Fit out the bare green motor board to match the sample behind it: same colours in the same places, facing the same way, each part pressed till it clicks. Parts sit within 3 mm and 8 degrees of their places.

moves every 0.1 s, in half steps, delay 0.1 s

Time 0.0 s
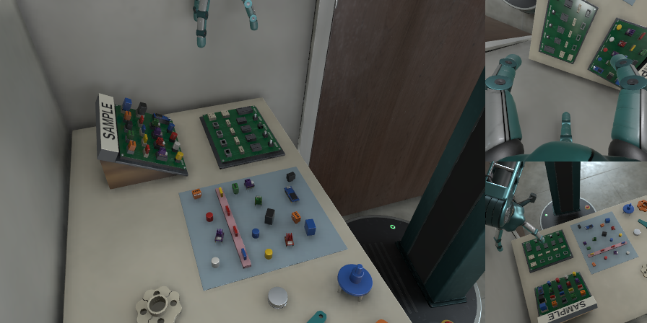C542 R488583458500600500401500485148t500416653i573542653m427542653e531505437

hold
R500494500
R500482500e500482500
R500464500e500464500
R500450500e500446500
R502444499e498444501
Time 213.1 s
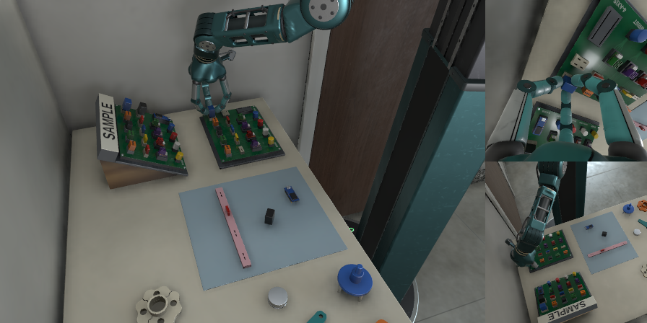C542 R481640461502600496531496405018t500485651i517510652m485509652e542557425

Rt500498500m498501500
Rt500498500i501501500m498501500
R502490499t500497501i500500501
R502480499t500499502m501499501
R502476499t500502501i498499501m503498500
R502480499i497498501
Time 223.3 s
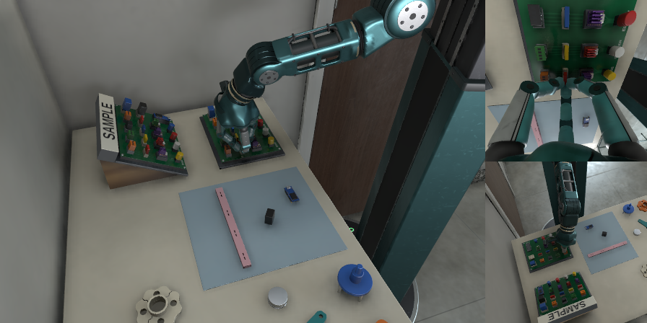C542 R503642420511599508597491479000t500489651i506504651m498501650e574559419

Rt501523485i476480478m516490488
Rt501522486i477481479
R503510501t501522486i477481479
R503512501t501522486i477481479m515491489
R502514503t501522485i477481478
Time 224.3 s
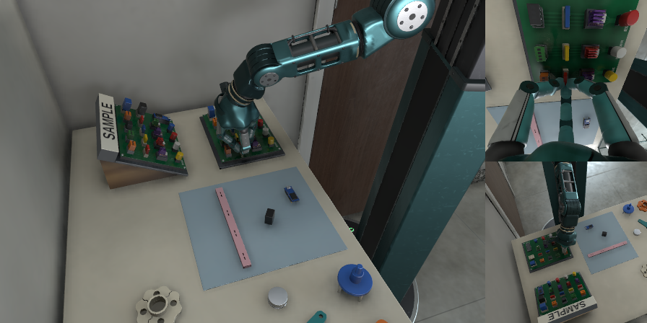C542 R503643420511599508597491479000t500490650i506504650m498501650e574559419

R501510502t502522486i477480479m514492490
R502502503t502522486i477480479
R502496503t502522486i477480479
R501494502t502522485i477480478
Rt502522485i477479478m514492491
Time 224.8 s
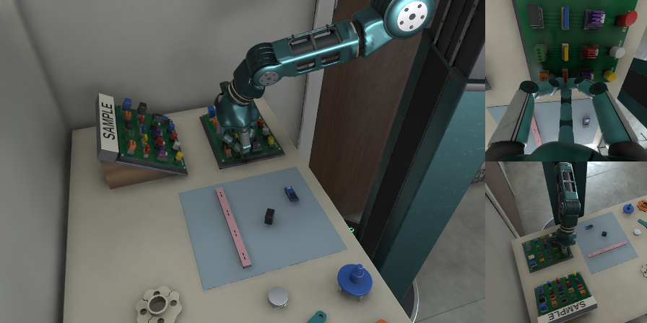C542 R503642420511599508597491479000t500490650i506504651m498501650e575559419

Rt502518489i482482484m506497496
Rt502516490i484482485m505498497
Rt502518489i482482484
Rt502518489i482482484
Rt502518489i482482484
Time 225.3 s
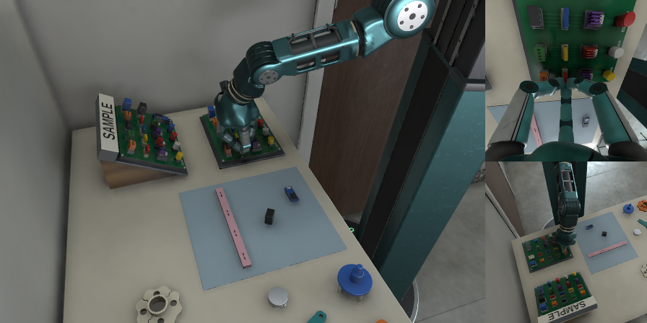C542 R503642420511599508597491479000t500489651i506504651m497502650e575559419

Rt502518489i482481484m505497497
Rt502518489i482481483
R500496500t502518489i482481483
R500492500t502518489i482481483
Rt502518489i482481483
Rt502518489i482481483
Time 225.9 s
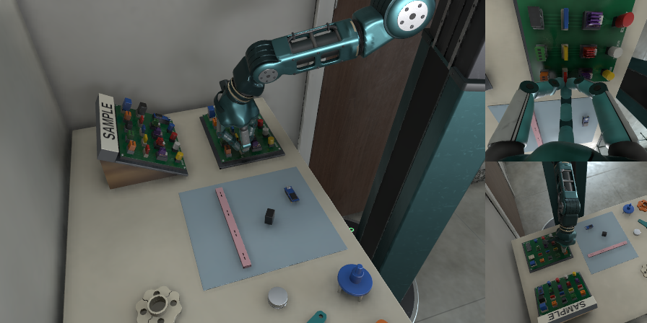C542 R503641420511599508597491479000t500489651i506504651m497502650e575559419

R500500500t502518489i482481483
Rt502518489i482481483m506498497
Rt502519489i482481483m506498497
Rt502519489i482481483m506498497
R500500500499500503500t502518489i482480483m506498497
R502504499492500514500t502519489i482480483m506498497
R504506500485502522500t502519489i482481483m506498497
R504508500488502519500t502520488i481480482m506497497
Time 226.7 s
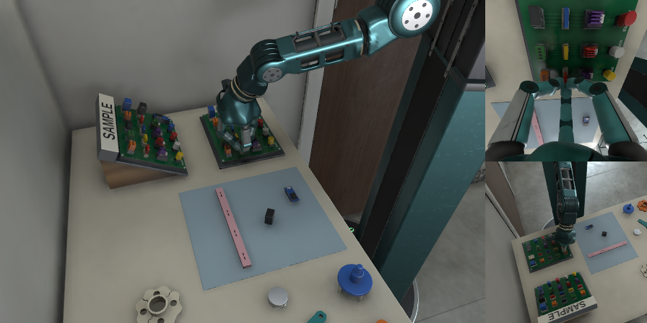C542 R503641420503600503598497479000t500489651i506504651m497502651e579558418

R502512499t502521486i479479479m509496495
R502516499t502523484i476478476m512494493
R499516498t502523484i477478477m513494492
Rt502522485i478478478m512494492
R500512500t502522486i478478478m512494493
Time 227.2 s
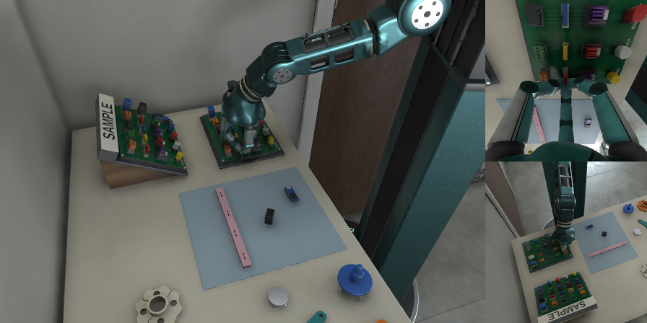C542 R503643419499600501598501478000t500490650i506504651m498501650e581558418

Rt502522486i478478478m512494493
Rt502522486i478478478m512495493
Rt502522486i478478478m512495493
R500512500t502522486i478478478m512495493
R500514500t502522486i478478478m512495493
Rt502522486i478478478m511495493
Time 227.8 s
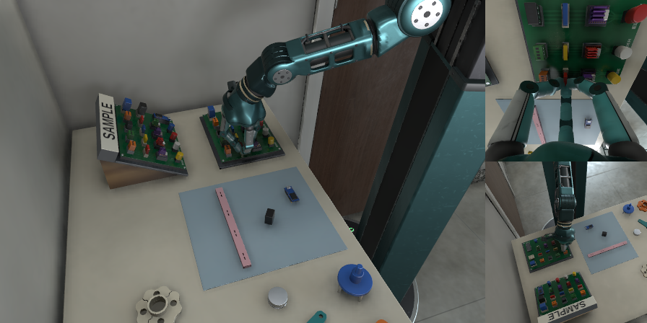C542 R503643420499600501598501478000t500490650i506504651m498501651e580558418

Rt502522485i478478478m511495493
Rt502523485i478478478m511495493
Rt502523485i478478478m511495493
R500510500t502523485i478477478m511495493
R500502500t502523485i478477478m511495493
R500494500t502523485i478477478m511496494
R500490500t502523485i478477478m511496494
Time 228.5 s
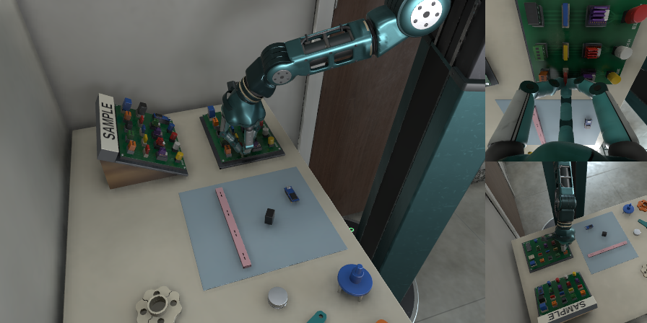C542 R503643420500600501598500478000t500490650i506504651m498501651e581558418

R499490498t502523485i478477478m510496494
R499492498t502523485i478477478m510496494
Rt502523485i478477478m510496494
R500500500t502521487i481478480m508498496
Rt502516491i485482486m505499497
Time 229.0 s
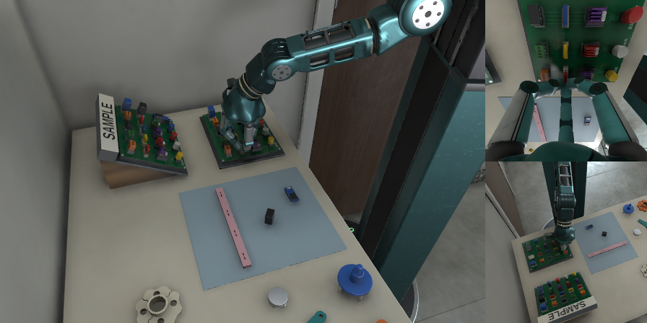C542 R503641419500600500598500478000t500490650i506504651m498501651e581558418

Rt502516490i485481485m505499497
Rt502518489i482480483m506499497
Rt502518489i482480483m506499497
R501504497501500502500t502518489i482481483m506499497
R501506497499500503500t502518489i482481483m506499497
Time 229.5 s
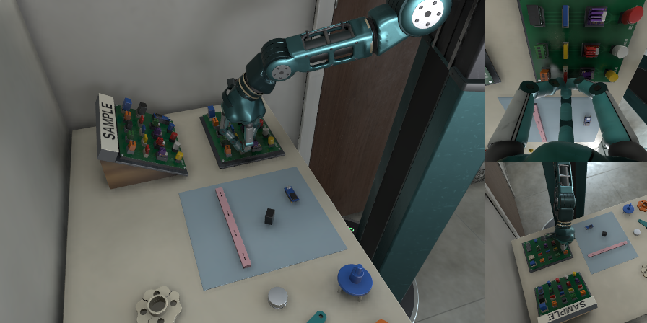C542 R503641420500600500598500478000t500489651i506504651m497502651e581558418

R502510499t502518489i483481483m506499497
R500512500t502519488i481480482m507498497
R500516500t502521486i480480481m510496494
R500520500t502522486i479479480m512495493
Rt500520488m524486479
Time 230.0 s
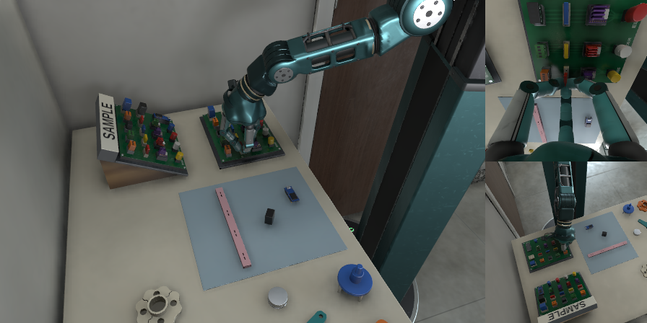C542 R503642419498600500598502478000t500490650i506503650m497502650e581558418

hold
Rm523487480
hold
R504516502
R504506502
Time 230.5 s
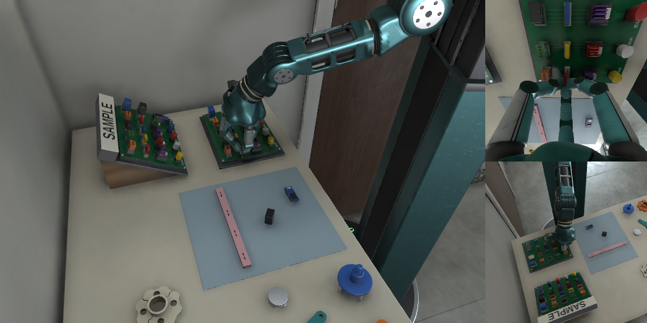C542 R503642419498600500598502478000t500490650i506504650m498501650e581558418

R504496502
R501492502
R501490502500500500500
R500492500t500515492i481489487m516491488
R502496499t500514493i482490488m514492489
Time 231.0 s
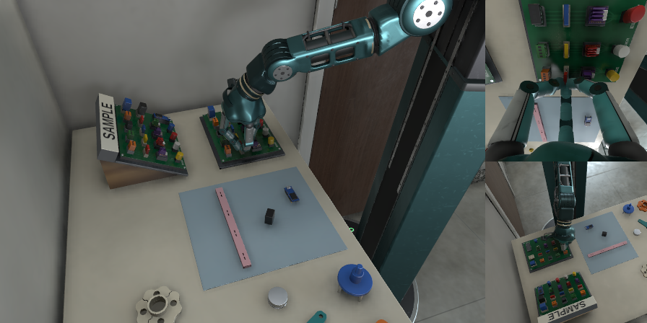C542 R503641419498600500598502478000t500489651i506504650m499501650e582558418

hold
Rt500515492
hold
hold
R501502502500500504500
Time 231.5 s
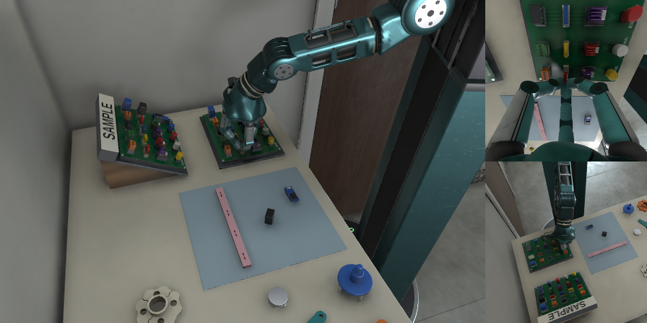C542 R503640419498600500598502478000t500489651i506504650m498501650e582558418

R500506504498500508500
R502510503
R499510503
R498512501
R500514500t500517490i479487485m517490486
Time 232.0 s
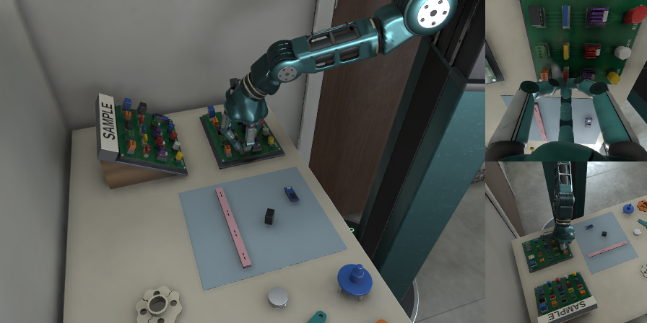C542 R503642420494600499597505478000t500489651i506504650m498501650e583558417

R500512500t500519489i477486482m519489484
Rt500521487i475485480m521487481
Ri475485480
Ri475485480
Ri475485480
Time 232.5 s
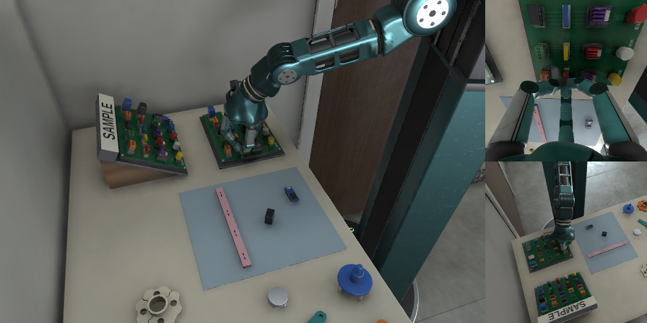C542 R503643420494600499597505478000t500489651i506504650m499501650e583558418

R501510502
R501512502
R501514502
R501518502
hold
R501516502
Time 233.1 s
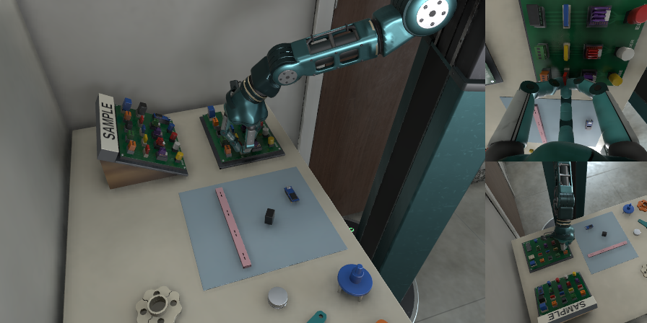C542 R503643420494600499597506478000t500489651i506503650m499501649e582558418

hold
hold
R501506502
R501498502
R501496502
